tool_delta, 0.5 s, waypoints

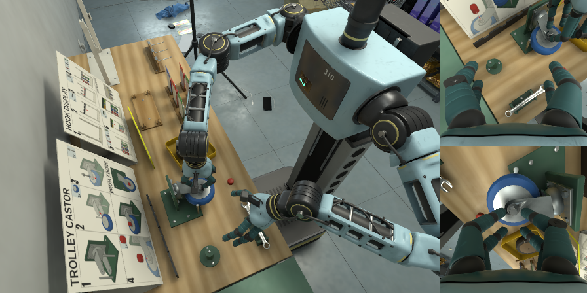R -63 765 420, 0 100 8, -100 0 2, 22, tips 19 -19 131, 19 19 131, -19 19 131, -19 -19 131. L 47 709 273, -63 77 13, 20 0 98, 112, tips 19 64 131, 19 -64 131, -19 -64 131, -19 64 131. Base. Camera 1672, 0 81 59, 100 -1 0

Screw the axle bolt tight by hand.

R514518498488500352501t500500500i500500500m500500500r500500500 L500500500i500499501r500501500 B500500500
